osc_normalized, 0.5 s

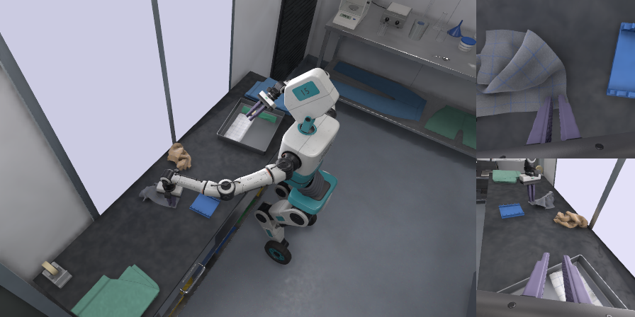R 446 -39 222, 32 76 -57, 92 -39 0, 26. L 498 614 17, 2 0 -100, -91 -41 -2, 12. Base. Camera -290 1231 1639, 33 -53 -78, -81 -58 6

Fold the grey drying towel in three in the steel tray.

[0.000, 0.000, 0.000, 0.000, 0.000, 0.000, 0.60, 0.003, 0.005, 0.002, 0.000, 0.000, 0.000, 0.52, 0.000, 0.000, 0.000]
